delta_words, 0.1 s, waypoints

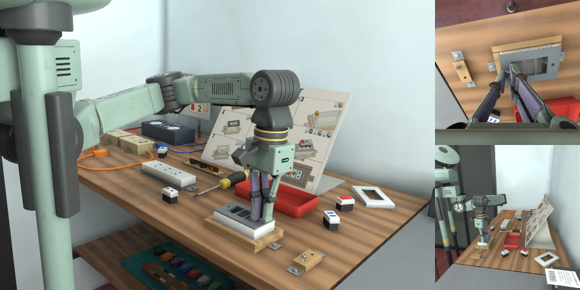R 106 324 686, 0 100 0, -60 0 80, 8. Base. Camera 384, 1 27 96, 100 -4 0

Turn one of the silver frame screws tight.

R right 1 near 2 cw 17 close 2 B500500500
